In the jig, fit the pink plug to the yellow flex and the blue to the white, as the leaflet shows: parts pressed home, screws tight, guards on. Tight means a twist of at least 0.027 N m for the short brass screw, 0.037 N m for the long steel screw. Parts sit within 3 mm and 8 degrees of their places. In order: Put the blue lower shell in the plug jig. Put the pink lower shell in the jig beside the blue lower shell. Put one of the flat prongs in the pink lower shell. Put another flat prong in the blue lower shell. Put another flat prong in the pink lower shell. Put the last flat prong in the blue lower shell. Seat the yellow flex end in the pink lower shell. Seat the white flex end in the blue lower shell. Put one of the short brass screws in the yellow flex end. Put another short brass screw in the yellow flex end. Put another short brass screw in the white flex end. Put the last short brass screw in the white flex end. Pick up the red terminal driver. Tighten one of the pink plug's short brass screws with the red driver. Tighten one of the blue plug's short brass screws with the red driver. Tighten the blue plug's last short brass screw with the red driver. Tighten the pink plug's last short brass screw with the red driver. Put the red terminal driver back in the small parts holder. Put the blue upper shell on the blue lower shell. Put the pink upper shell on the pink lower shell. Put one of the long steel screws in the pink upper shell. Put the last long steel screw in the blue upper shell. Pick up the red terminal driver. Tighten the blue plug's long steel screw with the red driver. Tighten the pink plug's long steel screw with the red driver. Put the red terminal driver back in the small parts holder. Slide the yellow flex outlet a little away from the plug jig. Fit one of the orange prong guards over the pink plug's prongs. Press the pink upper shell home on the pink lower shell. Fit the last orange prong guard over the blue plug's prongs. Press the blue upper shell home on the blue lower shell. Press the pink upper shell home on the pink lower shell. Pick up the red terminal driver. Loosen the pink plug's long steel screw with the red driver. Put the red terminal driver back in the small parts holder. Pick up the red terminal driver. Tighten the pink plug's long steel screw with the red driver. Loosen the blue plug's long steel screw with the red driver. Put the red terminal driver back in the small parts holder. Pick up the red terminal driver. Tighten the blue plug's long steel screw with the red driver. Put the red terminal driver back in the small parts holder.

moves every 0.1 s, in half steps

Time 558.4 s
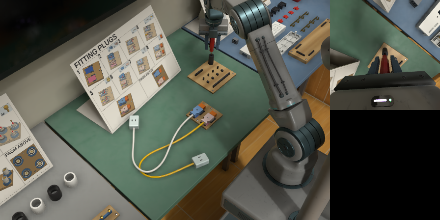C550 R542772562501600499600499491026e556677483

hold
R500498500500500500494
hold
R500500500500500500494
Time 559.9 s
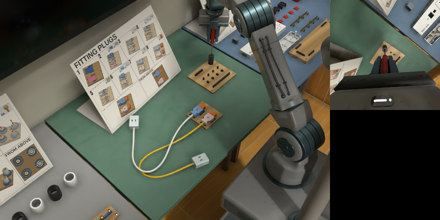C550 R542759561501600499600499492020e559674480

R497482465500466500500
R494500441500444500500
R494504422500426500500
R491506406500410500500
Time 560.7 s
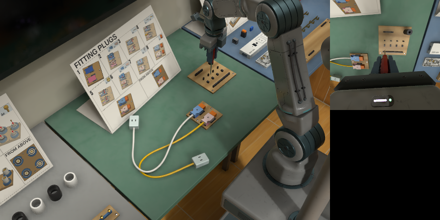C550 R538760529501600501553498585020e570658459

R488510389498394499500
R490510391497394501500
R490510391497394501500
R491510394497396501500
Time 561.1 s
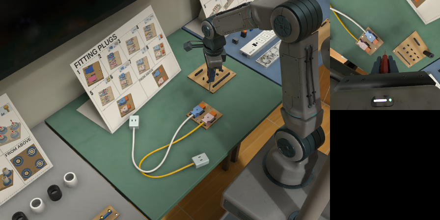C550 R536762507500600501480499598020e578653448

R490510396500402500500
R492510411500416500500
R492512428498430499500
R495514452498452499500
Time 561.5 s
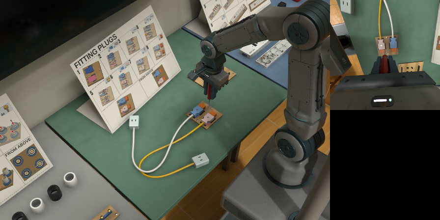C550 R534765488500600501427499569020e582650440

R497512470498470499500
R499506485499486502500
hold
hold
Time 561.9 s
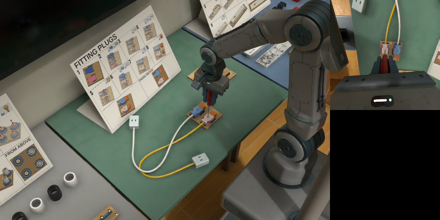C550 R533766484499600500418499558020e582650438

hold
hold
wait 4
R501502503500496500500
R501504504500490500500
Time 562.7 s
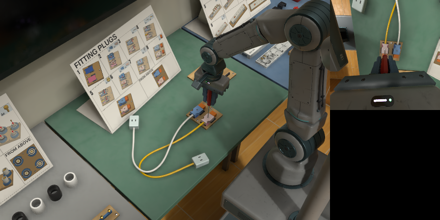C550 R533766484499600500418499557020e582650439

R501506504
hold
R501502496
R502502494
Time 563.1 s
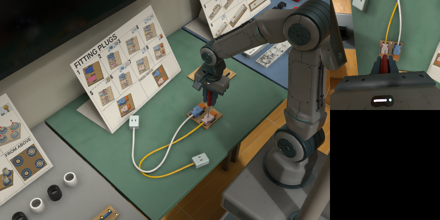C550 R533767484499600500416499554020e582650439

R501502498
R499502504
R499502504498510499500
R499504502500518500500
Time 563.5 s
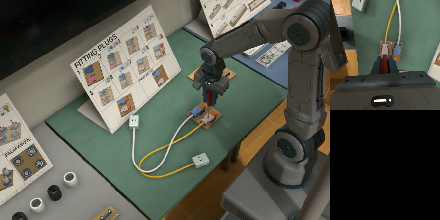C550 R533767484499600499418500558020e582650440

hold
R500504500502506501500
hold
hold
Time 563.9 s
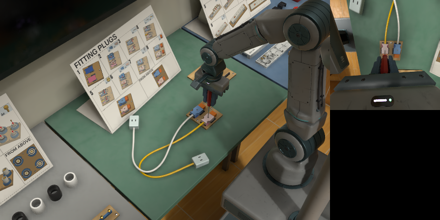C550 R533767484499600500421499561020e582650439

R500504500500546500500
R500502500500592500500
R500502500500616500500
R501500498500618500500
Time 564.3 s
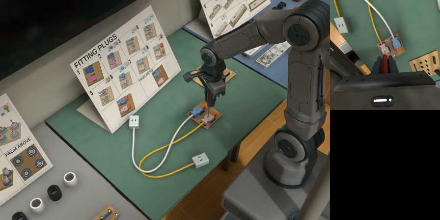C550 R533768484499600500471499596020e581650439

R500500500500618500500
R500500500500618500500
R500500500500618500500
R500500500500618500500
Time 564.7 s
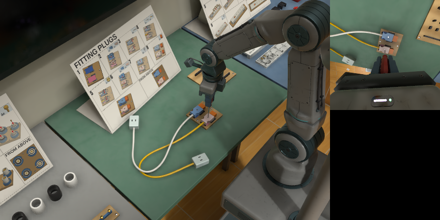C550 R533768484499600501552500585020e581650439

R500500500500618500500
R500500500500618500500
R498500499500618500500
R498500499500618500500
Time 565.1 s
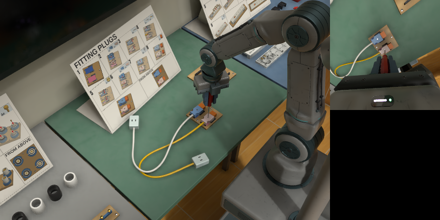C550 R533768484500600501598500518020e581650438

R500500500500618500500
R500500500500618500500
R499500502499618502500
R499500502500608500500
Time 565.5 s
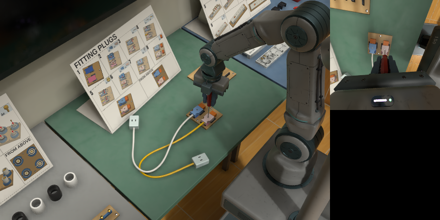C550 R533768484500600500580500440020e580650438

R500496500500562500500
R500492500502504501500
R500492500502442501500
R500496500500398500500
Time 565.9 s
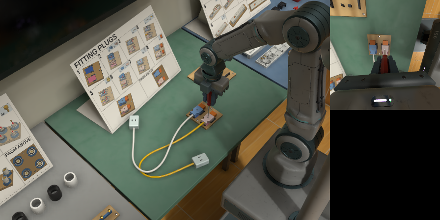C550 R533767484500600501585501447020e581650437

R500498500498378499500
R503498499500376500500
R503500499500374500500
R501500498500374500500
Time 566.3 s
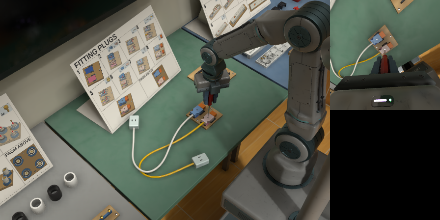C550 R533766484499600501594500533020e582650437

R499500502500374500500
R501500503500374500500
R502500501501374498500
R500500500501374498500
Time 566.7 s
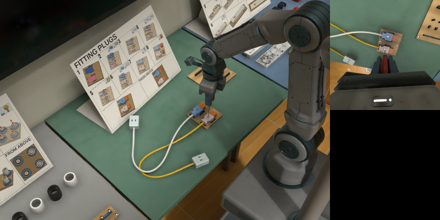C550 R533766484500600501534500594020e582650438

R499500502500374500500
R501500503500374500500
R501502503500374500500
R500502500500380500500
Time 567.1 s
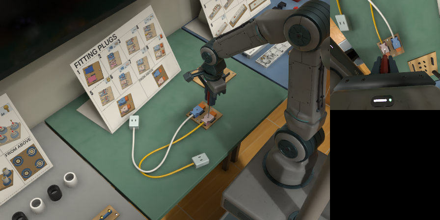C550 R533767484499600500448499585020e582650438

R497504501500422500500
R500504500
R501502496
R500500494500500500500
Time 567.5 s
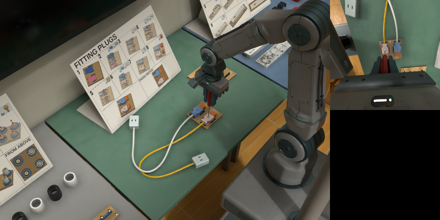C550 R533767484499600500430499571020e582650439

R499500497
R499502504
R501502504500508500500
R501502503500516500500
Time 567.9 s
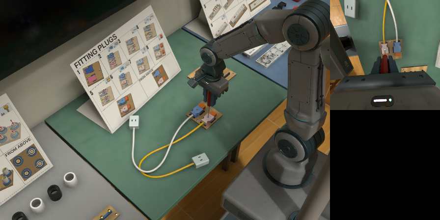C550 R533768484500600500432500573020e581650439

R500502500500514500500
hold
R500500500500502500500
hold
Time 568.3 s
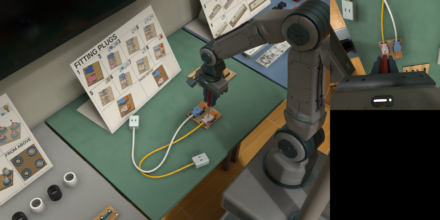C550 R533768484500600500436500576020e581650439

hold
R500500500500490500500
R500500500500482500500
R500500500500486500500
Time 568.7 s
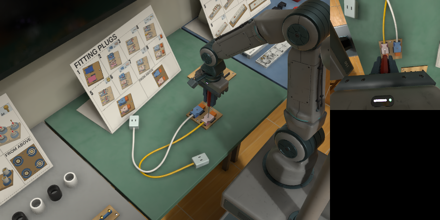C550 R533768484500600500431500572020e581650439

R500498500500494500500
R500494500
R500490500
R500492500
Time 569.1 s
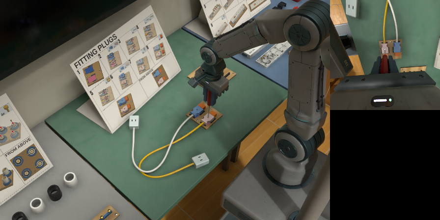C550 R533766484499600500429500570020e582650439

hold
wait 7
R500502500
R499506502
R499506502502500501500
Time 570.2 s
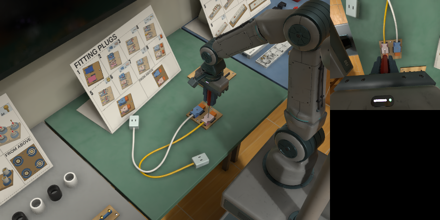C550 R533767484500600500429500571020e582650439

R500504500
R499502496
R500502494
R501502498
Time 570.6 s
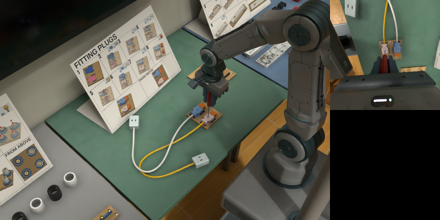C550 R533768484499600501429499571020e582650439

R501502503498502499500
R501502503498510499500
R500502500500516500500
R500502500500514500500
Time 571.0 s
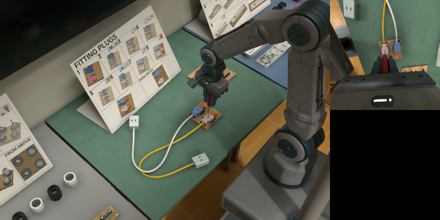C550 R533768484499600500432499574020e581650439

R500502500
hold
hold
R500502500500550500500
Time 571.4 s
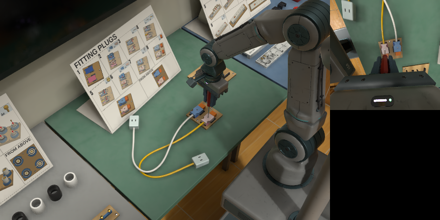C550 R533768484499600501436499576020e581650439

R500502500500600500500
R500502500500624500500
R500502500500626500500
R498502499500628500500
